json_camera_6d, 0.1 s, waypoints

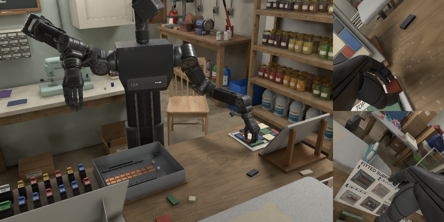R -296 -30 1019, 3 91 41, 22 39 -89, 81, tips 13 -10 103, 18 89 104, 3 90 105, -11 90 102, -24 88 86. L 434 152 1556, -3 86 50, -51 -45 74, 22, tips 13 -22 104, 20 -57 105, 6 -57 105, -8 -34 48, -18 -34 43. Base. Camera 837, -3 -91 -41
{"right": {"position": [-0.296, -0.030, 1.019], "rotation": [0.976, -0.117, 0.185, 0.217, 0.391, -0.894], "gripper": 0.081, "thumb": [0.013, -0.010, 0.103], "index": [0.018, 0.089, 0.104], "middle": [0.003, 0.090, 0.105], "ring": [-0.011, 0.090, 0.102], "little": [-0.024, 0.088, 0.086]}, "left": {"position": [0.434, 0.152, 1.556], "rotation": [-0.861, 0.232, -0.453, -0.508, -0.446, 0.737], "gripper": 0.022, "thumb": [0.013, -0.022, 0.104], "index": [0.020, -0.057, 0.105], "middle": [0.006, -0.057, 0.105], "ring": [-0.008, -0.034, 0.048], "little": [-0.018, -0.034, 0.043]}, "base": [0.000, 0.000, 0.000]}

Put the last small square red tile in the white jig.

{"right": {"position": [-0.296, -0.030, 1.019], "rotation": [0.976, -0.117, 0.186, 0.218, 0.390, -0.895], "gripper": 0.081, "thumb": [0.013, -0.010, 0.103], "index": [0.018, 0.089, 0.104], "middle": [0.003, 0.090, 0.105], "ring": [-0.011, 0.090, 0.102], "little": [-0.024, 0.088, 0.086]}, "left": {"position": [0.511, 0.133, 1.596], "rotation": [-0.862, 0.232, -0.451, -0.506, -0.449, 0.737], "gripper": 0.009, "thumb": [0.014, -0.033, 0.101], "index": [0.019, -0.051, 0.103], "middle": [0.005, -0.052, 0.103], "ring": [-0.008, -0.035, 0.047], "little": [-0.018, -0.035, 0.043]}, "base": [0.000, -0.001, -0.001]}
